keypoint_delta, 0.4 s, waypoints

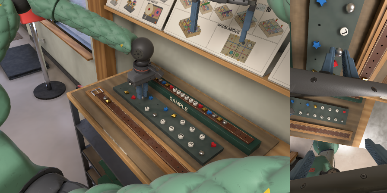R 178 223 572, 0 100 0, 88 0 -47, 110. L -6 602 824, 1 100 0, -79 1 -62, 17. Camera 683, 1 59 80, 100 -1 0

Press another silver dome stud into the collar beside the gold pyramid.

R500500500501501500501500500 L410500494512500510485500488
